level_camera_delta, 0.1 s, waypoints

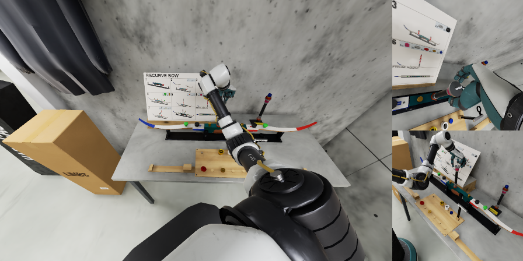R 153 439 639, 1 100 0, 59 -1 81, 48, tips 15 15 125, 24 78 126, 6 79 125, -10 42 59, -22 41 53. Base. Head -34 47. Camera 756, 0 73 68, 100 0 0

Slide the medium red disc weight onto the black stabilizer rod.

R501499500500499501501t500499500i500501500m500500500r500498505l500499503 B500500500 E501500
